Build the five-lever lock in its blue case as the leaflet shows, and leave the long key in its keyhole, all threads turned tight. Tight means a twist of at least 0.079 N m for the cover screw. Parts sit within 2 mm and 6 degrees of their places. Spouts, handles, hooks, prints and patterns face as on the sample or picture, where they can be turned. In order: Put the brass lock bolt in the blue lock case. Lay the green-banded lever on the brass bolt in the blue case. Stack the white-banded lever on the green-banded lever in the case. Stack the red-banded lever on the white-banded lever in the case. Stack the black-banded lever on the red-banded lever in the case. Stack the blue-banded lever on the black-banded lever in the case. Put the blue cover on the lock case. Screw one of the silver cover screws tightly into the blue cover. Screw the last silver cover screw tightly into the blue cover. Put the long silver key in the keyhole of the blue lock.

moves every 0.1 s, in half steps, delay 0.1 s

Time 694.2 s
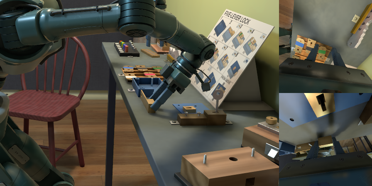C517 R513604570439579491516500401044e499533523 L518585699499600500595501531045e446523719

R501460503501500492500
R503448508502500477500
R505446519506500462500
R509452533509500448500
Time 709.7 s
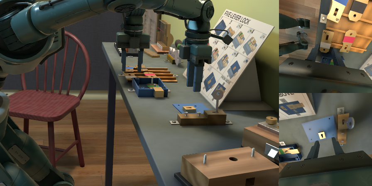C517 R542589566501600499525499403042e491518513 L496598647500600499599500516044e459518706

L499506502
hold
L500500500
L500500500
L502510501
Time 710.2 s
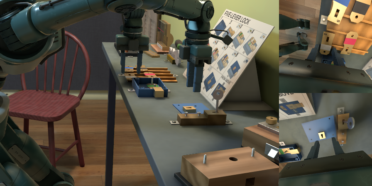C517 R542589566501600499525499403042e491518513 L496600647499600500599501516044e459518706

L501520503500498500500
L502522501
L502514501
L500508500
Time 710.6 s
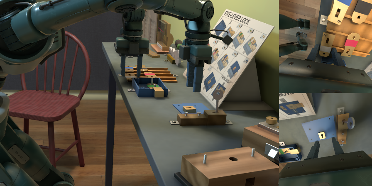C517 R542589566501600499525499403042e491518513 L496603647499600500599501517044e460520706

L500502500
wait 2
L500500500500500500460
L500500500500500500460
L500500500500500500460
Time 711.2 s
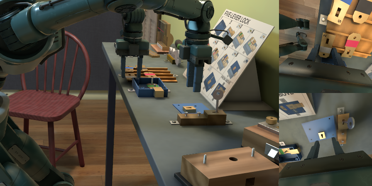C517 R542589566501600499525499403042e491518513 L497604647499600500599501517044e460520706

L500500500500500500463
hold
hold
L500494500
L500482500
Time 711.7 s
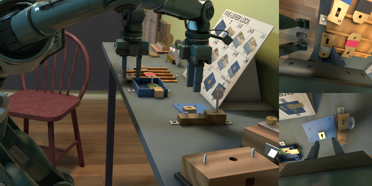C517 R542589566501600499525499403042e491518513 L497604647499600500599501517036e460520706

L501474498500488500500
L504470495500468500500
L510472491500448500500e499476487
L515476484500428500500e505472476
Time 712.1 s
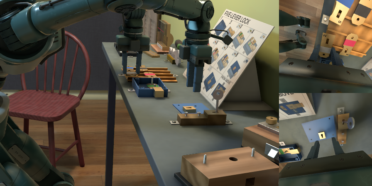C517 R542589566501600499525499403042e491518513 L497599647499600500596501527036e459518706

L517482479500418500500e509474471
L517486479500414500500e511478472
L519492479498414499500e511480472
L518496481498414499500e510480469
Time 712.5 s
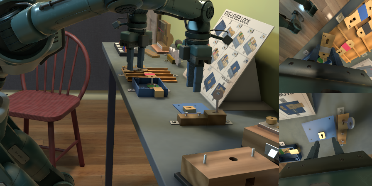C517 R542589566501600499525499403042e491518513 L500595643500600500566500575036e460513701

L516496481500414500500
L518496481500414500500
L515498482500416500500
L515500482500414500500
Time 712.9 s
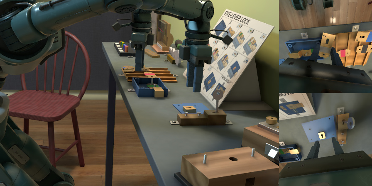C517 R542589566501600499525499403042e491518513 L504594639500600500508500600036e463509694

L516500481500414500500
L516500481497414501500e512496475
L516500481497414501500e511498478
L516500481500414500500e510492469
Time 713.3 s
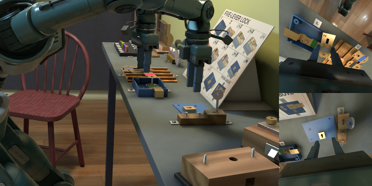C517 R542589566501600499525499403042e491518513 L508594635500600500447500585036e465506687

L519500479502414501500e513500471
L519502479500414500500e516506476
L519506478500416500500
L520508476498420499500
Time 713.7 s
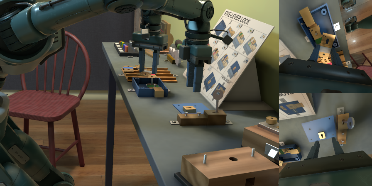C517 R542589566501600499525499403042e491518513 L511595630500600500407500536036e468506682

L519510479498432499500
L511514487499454502500
L504512495499476502500
L503506499
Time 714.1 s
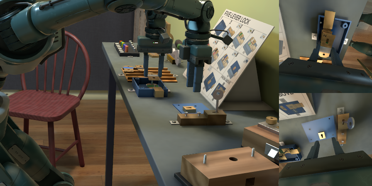C517 R542589566501600499525499403042e491518513 L515597626499600499401499488036e470506675

L500502500
hold
hold
L501500498503500499500
L503502499503498499500
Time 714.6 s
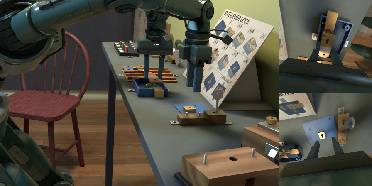C517 R542589566501600499525499403042e491518513 L515598626499600499401499484036e470506674

L503504499
L500506500
L500508500
L500508500
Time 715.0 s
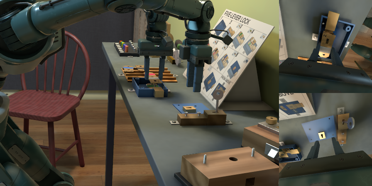C517 R542589566501600499525499403042e491518513 L516599626500600500401500483036e471507673

L500508500
L500506500
hold
hold
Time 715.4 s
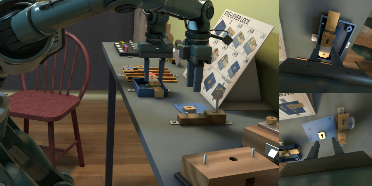C517 R542589566501600499525499403042e491518513 L516600626500600500401500483036e471507673

L500500500500500500510
L500500500500500500505
hold
hold
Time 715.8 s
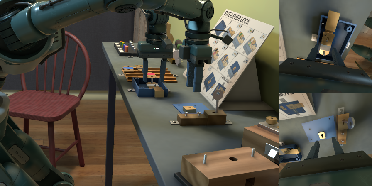C517 R542589566501600499525499403042e491518513 L516600626500600500401500483045e471507673

hold
hold
L499488502
L498476510500500500503
L496472537500498500500
